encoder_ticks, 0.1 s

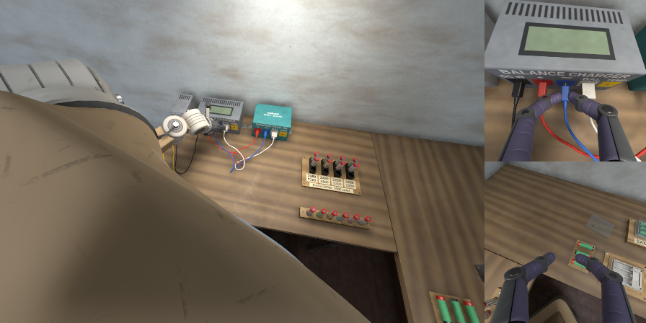R joints 27 46 -61 118 54 -96 131, 424 -379 1018, 52 -37 -77, -58 -82 0, 31, tips 0 -24 146, 0 24 146. L joints -16 25 13 98 -15 -51 146, 358 516 877, 52 30 -80, 61 -79 10, 6, tips 0 11 145, 0 -11 145. Torso joints 659. Base. Head 45 60. Camera 58 46 1512, 36 36 -86, 71 -70 0
2353,2571,1351,3392,2661,954,3542,31,0,-24,146,0,24,146,1865,2336,2196,3160,1883,1464,3704,6,0,11,145,0,-11,145,659,0,0,2048,2564,2726

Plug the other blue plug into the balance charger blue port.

2354,2569,1351,3391,2661,954,3542,31,0,-23,146,0,24,146,1891,2341,2196,3132,1879,1472,3701,0,0,-23,122,0,36,107,659,0,0,2048,2564,2726
